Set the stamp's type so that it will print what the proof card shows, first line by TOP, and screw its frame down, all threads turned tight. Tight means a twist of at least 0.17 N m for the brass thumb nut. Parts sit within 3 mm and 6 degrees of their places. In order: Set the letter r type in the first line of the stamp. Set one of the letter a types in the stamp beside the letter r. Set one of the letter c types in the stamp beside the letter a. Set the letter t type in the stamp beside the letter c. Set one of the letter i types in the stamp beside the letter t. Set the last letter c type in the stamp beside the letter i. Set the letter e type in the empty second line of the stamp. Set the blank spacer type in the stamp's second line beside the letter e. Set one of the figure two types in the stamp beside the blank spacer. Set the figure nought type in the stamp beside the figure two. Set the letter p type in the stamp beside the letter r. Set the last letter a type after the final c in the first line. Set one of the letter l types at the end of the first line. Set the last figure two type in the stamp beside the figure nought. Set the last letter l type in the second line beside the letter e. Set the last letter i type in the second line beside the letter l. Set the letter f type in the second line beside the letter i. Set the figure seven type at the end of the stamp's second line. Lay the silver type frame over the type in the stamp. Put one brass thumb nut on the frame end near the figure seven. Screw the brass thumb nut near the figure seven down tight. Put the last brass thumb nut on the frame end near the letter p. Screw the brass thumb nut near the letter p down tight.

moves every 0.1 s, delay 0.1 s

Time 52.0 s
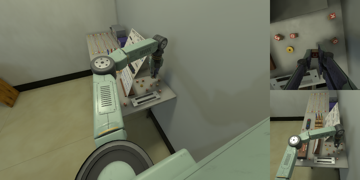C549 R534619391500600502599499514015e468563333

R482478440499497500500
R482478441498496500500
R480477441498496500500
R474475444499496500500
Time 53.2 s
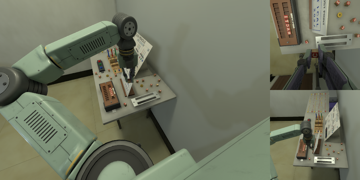C549 R489587349501600503595498531015e421548294

R456488524501497501500e494504492
R451497528500497500500e495496488
R447509530500497500500e495494487
R453527526501497500500e492509491
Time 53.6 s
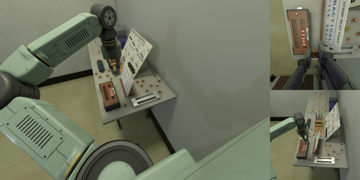C549 R470583360501600502594498535015e418548289

R463544521
R476557514501499501500
R487560508501499501500
R495548503
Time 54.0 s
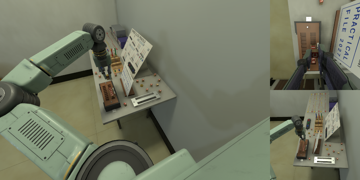C549 R456602367501600503593498537015e415555287

R499535501
R501518500
hold
R500500499
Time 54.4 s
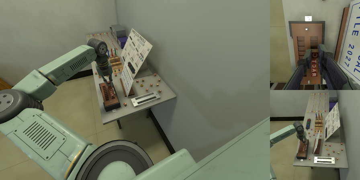C549 R455615368501600504593498537015e413563286

hold
R500501500
R500506500502500499500
R500511499505499499500
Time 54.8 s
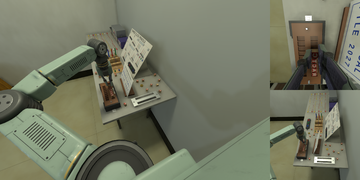C549 R455615368501600504593498537015e413563286

R500513499
R500512499
R500509499
R499505499
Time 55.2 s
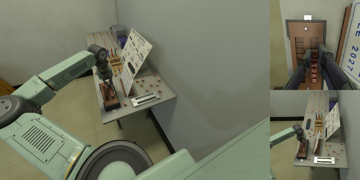C549 R455620367501600508592496538015e411566283

R499502499
R498501498
R499502497
R500501497
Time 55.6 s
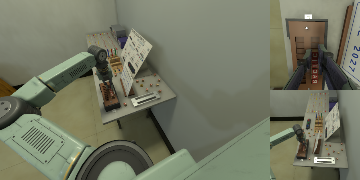C549 R455621367502600508592495538015e411566283

R501501499498500500500
R501502500496500501500
R501504501495500501500
R501504501495500501500
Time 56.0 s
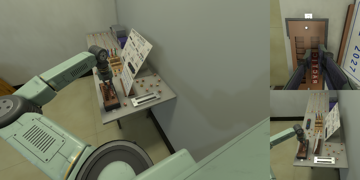C549 R455621367501600506592497538015e411566284

R501502501496500501500
hold
hold
hold
